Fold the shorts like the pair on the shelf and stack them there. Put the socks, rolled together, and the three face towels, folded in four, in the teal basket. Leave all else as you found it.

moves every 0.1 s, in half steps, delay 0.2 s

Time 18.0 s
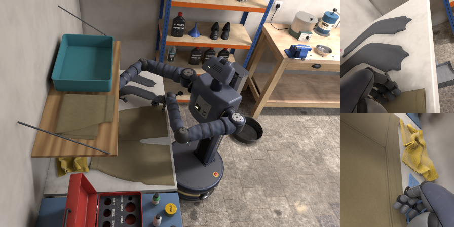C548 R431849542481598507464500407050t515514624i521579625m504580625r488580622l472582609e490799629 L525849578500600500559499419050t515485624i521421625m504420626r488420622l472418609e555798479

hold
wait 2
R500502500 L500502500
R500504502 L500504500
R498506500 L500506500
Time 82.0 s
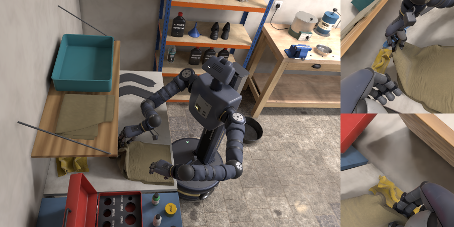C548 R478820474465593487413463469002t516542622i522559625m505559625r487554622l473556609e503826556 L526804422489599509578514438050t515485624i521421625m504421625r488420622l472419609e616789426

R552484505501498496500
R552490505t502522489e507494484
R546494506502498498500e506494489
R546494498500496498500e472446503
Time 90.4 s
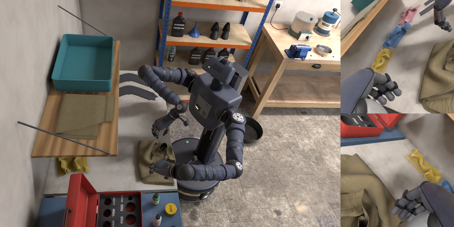C548 R524822493496600498411495454025t515526624i521565625m504566625r488566622l472570610e494765565 L527804422489599509578514438050t515485624i521421625m504421625r488420622l472419609e616789426

R468514469502506498500t500503500
R472516470502506498500
R475518472500504498500t501511497i500494498m500497499e504508487
R477520476500504498500t500502500i500498500m500499500
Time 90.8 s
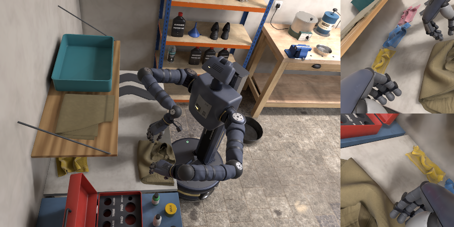C548 R517825486499600500409499459015t515531624i521561625m504561625r488562622l472564610e495769562 L526804422489599509578514438050t515485624i521421625m504421625r488420622l472419609e616789426

R482524479500504498500t501508498i500495499m500497499
R485530482500504500500t500496502i500503501m500501501
R485540482500504500500
R487548482
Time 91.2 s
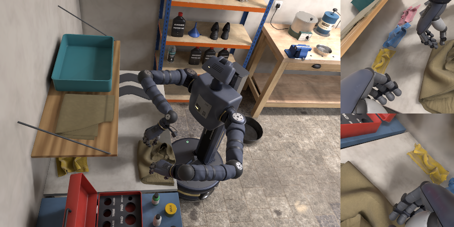C548 R512831480501600500408501462004t516538623i521557625m504558625r488561622l472563610e495772560 L526804422489599509578514438050t515485624i521421625m504421625r488420622l472419609e616789426

R489552486500502500500m500501500
R490550488
R492540491498502500500
R497530494e503514491
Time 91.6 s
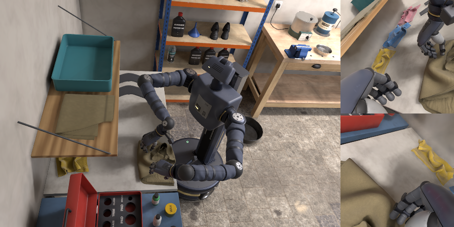C548 R510840477501600501407501463011t515534625i521560625m504560626r488561622l472563610e495778556 L526804421489599509578514438050t515485624i521421625m504421625r488420622l472419609e616789426

R510520498e506504489
R527512501
R543506502
R553506503500498500500
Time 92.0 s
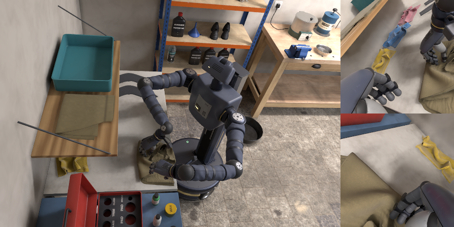C548 R510846476501600500407501464011t515534625i521560625m504560625r488561622l472563610e496780554 L526804422489599509578514438050t515485624i521421625m504421625r488420622l472419609e616789426

R556506504t500499500
R554504505500498500500
R550502505
R548502506500496500500
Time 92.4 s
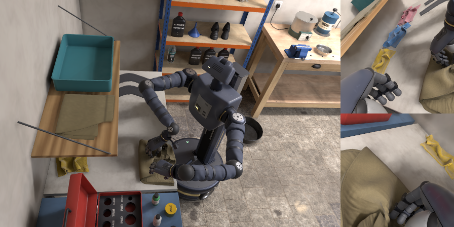C548 R521847477500600500407500463012t515534625i521561625m504561625r488561622l472563610e499781550 L526804422489599509578514438050t515485624i521421625m504421625r488420622l472419609e616789426

R548502506e515496481
R548502506502496500500e518492478
R546502506502496500500r500499500
R546500506500496500500i500498500
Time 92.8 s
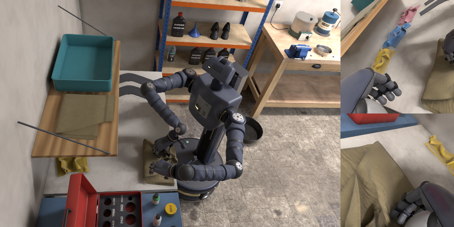C548 R531848478500600500408500461013t515534625i521561626m504561625r488561622l472563610e502780546 L526804422489599509578514438050t515485624i521421625m504421625r488420622l472419609e616789426

R548502506500496500500e513518481
R546502506500496500500e511536482
R546502506i500498499e511546482
R546502506500496498500e515544481
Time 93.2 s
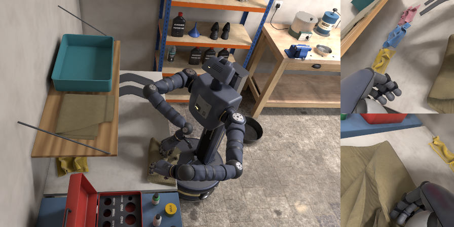C548 R541848479500600500409500458012t515534625i521561626m504561625r488561622l472563610e505784541 L527804422489599509578514438050t515485624i521421625m504421625r488420622l472419609e616789426

R546504506
R545504504500498500500t499500499
R545504504500498500500
R543504504500498500500
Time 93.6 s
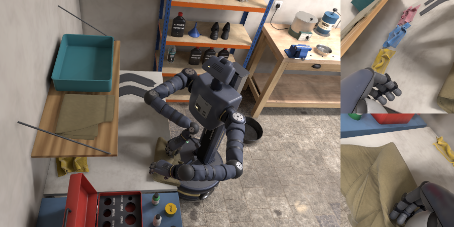C548 R551848480501600500410500456012t515533625i521559625m504560625r488561622l472563610e509790537 L526804422489599509577514438050t515485624i521421625m504421625r488420622l472419609e616789426

R531502505500498500500
R521500502i500501500
Rt500500501
hold
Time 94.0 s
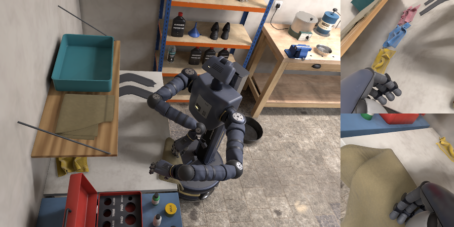C548 R559849481500600500411500455012t515533624i521559625m504560625r488560622l472563610e513791534 L527804421489599509578514438050t515485624i521421625m504421625r488420622l472419609e616789426

R500500500
hold
hold
hold
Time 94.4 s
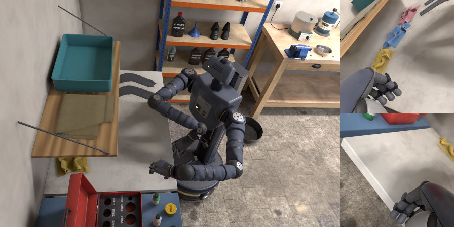C548 R560849481500600500411500455012t514533625i521560625m504560625r488560622l472563610e514791533 L526804422489599509578514438050t515485624i521421625m504421625r488420622l472419609e616789426

hold
hold
hold
hold
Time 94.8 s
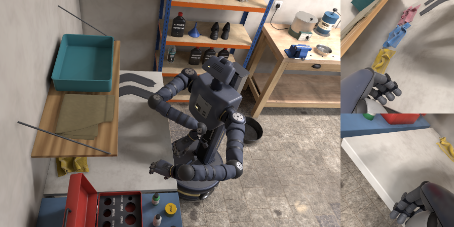C548 R560849481500600500411500455012t514533625i521560625m504560625r488560622l472563610e514791533 L527804422489599509578514438050t515485624i521421625m504421625r488420622l472419609e616789426

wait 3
B496500500
B485500500
B471500500
B457500500
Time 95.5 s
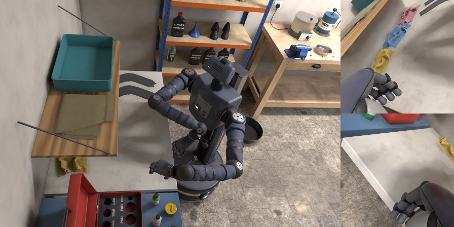C548 R560849482501600500411501455012t514533625i521560625m504560625r488560622l472563610e516791535 L527805422489599509578514438050t515485624i521421625m504421625r488420622l472419609e618789427

B447500500
B441500500
R500500502 B439500500
B441500500
